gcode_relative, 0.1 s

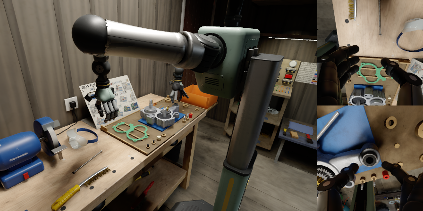R 440 -263 128, -2 -1 -100, -26 -97 1, 46, tips 0 -33 145, 23 102 129, 0 31 146, -23 101 131. L 451 371 232, -1 0 -100, 100 -1 -1, 42, tips 0 31 144, 23 -30 146, 0 -29 146, -23 -29 146. Base. Camera -198 833 632, 54 -74 -40, -80 -60 4

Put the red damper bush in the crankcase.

T1 G91 G1 X-3.1 Y-1.1 Z6.5 A0.0 B0.0 C0.0 S43.3
T1 M100 (thumb) 0.0 2.0 0.0
T1 M100 (middle) 0.0 -2.3 0.0
T2 G91 G1 X0.0 Y0.0 Z0.0 A0.0 B0.0 C0.0 S42.1
